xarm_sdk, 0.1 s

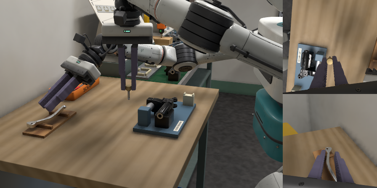R 743 43 68, 58 58 -57, 71 -70 0, 26. L 507 47 136, 0 0 -100, 100 7 0, 16. Base. Camera 388 969 455, 8 -93 -35, -100 -9 0
right.set_servo_cartesian([742.7, 42.8, 68.1, 179.6, -55.2, 45.6])
right.set_gripper_position(176)
left.set_servo_cartesian([506.7, 46.9, 135.7, -179.9, -0.1, 93.8])
left.set_gripper_position(109)
base.move(0.0, 0.0, 0.0)

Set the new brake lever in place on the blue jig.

right.set_servo_cartesian([751.2, 54.6, 47.9, 179.6, -55.1, 45.1])
left.set_servo_cartesian([506.8, 47.0, 135.7, -179.9, -0.1, 93.8])
left.set_gripper_position(57)
base.move(-0.3, 0.0, 0.0)
